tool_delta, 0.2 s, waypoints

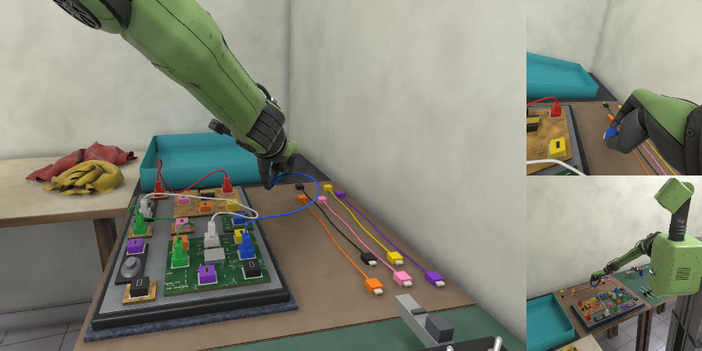R 14 246 703, -10 92 38, 52 -28 81, 7, tips 13 30 124, 16 60 126, 7 45 63, -10 43 56. Base. Camera 359, 0 32 95, 100 1 0

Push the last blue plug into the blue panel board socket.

R491515504490518525493t501510497i501491497m500500500r500499501
